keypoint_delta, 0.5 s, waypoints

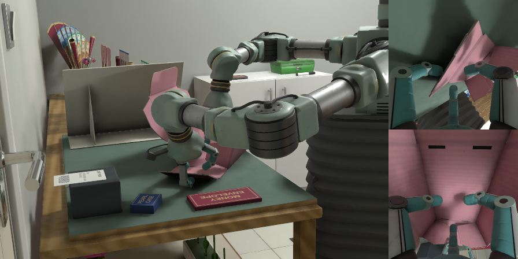R 47 375 1459, -14 99 -9, 65 2 -76, 75, tips 0 -30 132, 26 15 133, -66 38 146. L -15 400 1221, 19 83 53, -68 -28 68, 44, tips 0 30 133, 26 -15 133, -26 -14 133. Base. Camera 439, -1 23 97, 100 4 0

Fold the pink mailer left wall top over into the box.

R510555528497500503502500496t500500500i500500500m500500500 L500500501498500503504502497t500500501i500500500m500500500 B500500500
